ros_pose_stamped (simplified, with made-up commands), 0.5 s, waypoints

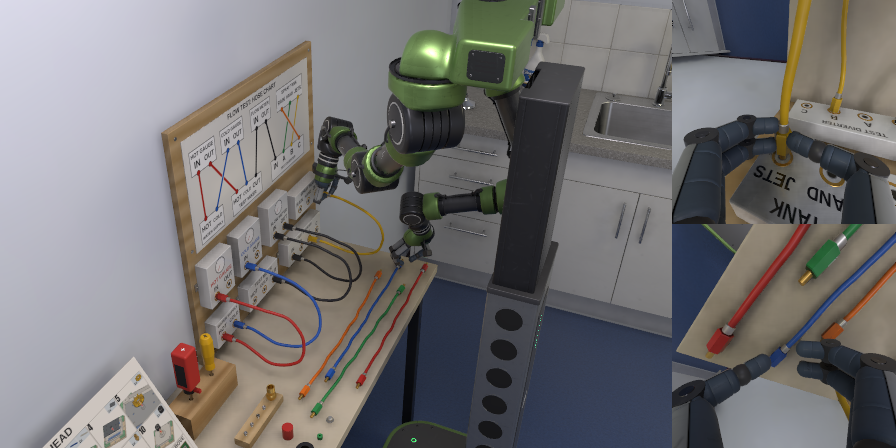R 257 -249 893, 34 0 -94, 64 73 23, 24, tips 0 -21 130, 12 20 131, -12 20 131. L 527 -263 1054, 18 -34 -92, 6 94 -33, 6, tips 0 11 125, 12 -12 131, -12 -13 132. Base. Camera -260 1354 2106, 36 -76 -54, -91 -42 -1
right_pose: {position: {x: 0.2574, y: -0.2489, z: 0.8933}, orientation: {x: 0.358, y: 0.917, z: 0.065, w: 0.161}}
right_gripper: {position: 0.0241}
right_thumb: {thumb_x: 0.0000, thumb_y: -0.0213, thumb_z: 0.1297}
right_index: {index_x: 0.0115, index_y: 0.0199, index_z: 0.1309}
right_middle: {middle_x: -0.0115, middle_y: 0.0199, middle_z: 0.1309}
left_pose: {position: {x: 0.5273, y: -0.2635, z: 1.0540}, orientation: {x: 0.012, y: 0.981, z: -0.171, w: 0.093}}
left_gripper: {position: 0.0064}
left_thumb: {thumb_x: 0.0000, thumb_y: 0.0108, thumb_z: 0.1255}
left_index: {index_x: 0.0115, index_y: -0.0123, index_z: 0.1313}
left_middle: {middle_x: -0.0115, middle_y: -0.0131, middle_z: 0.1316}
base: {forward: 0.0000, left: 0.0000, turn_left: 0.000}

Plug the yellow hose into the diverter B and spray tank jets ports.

right_pose: {position: {x: 0.2569, y: -0.2488, z: 0.8935}, orientation: {x: 0.358, y: 0.917, z: 0.065, w: 0.161}}
right_gripper: {position: 0.0239}
right_thumb: {thumb_x: 0.0000, thumb_y: -0.0216, thumb_z: 0.1299}
right_index: {index_x: 0.0115, index_y: 0.0197, index_z: 0.1308}
right_middle: {middle_x: -0.0115, middle_y: 0.0203, middle_z: 0.1313}
left_pose: {position: {x: 0.5325, y: -0.2637, z: 1.0551}, orientation: {x: 0.012, y: 0.981, z: -0.170, w: 0.092}}
left_gripper: {position: 0.0000}
left_thumb: {thumb_x: 0.0000, thumb_y: -0.0052, thumb_z: 0.1146}
left_index: {index_x: 0.0115, index_y: 0.0047, index_z: 0.1204}
left_middle: {middle_x: -0.0115, middle_y: 0.0050, middle_z: 0.1198}
base: {forward: 0.0001, left: 0.0000, turn_left: 0.000}
